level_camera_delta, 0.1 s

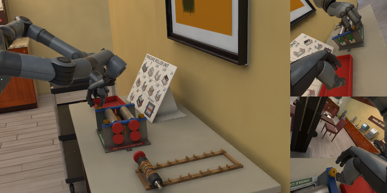R -267 535 1602, -8 100 4, -91 -9 41, 26, tips 9 30 121, 26 72 125, 6 72 124, -13 41 66. L -286 560 1811, 0 100 -1, -82 0 57, 34, tips 17 -22 123, 26 -72 125, 6 -73 124, -13 -40 66. Base. Camera 666, -2 31 95, 100 8 0

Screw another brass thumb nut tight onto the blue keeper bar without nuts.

R509503484496498493511t505488502i500500500r500500500 L501499497500500500499t500500500i500499500r500500500 B500500500
